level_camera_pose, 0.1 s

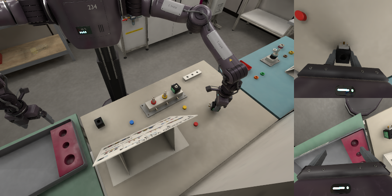R -528 618 301, -1 100 0, 98 1 18, 110. L 393 729 458, 0 100 0, 27 0 96, 42. Base. Camera 1620, -2 81 58, 100 2 0
R368654325499600500598501518110 L598682365500600500527500596042 B500500500

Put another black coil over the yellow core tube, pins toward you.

R368654325500600500598500518110 L595673365500600500531500595032
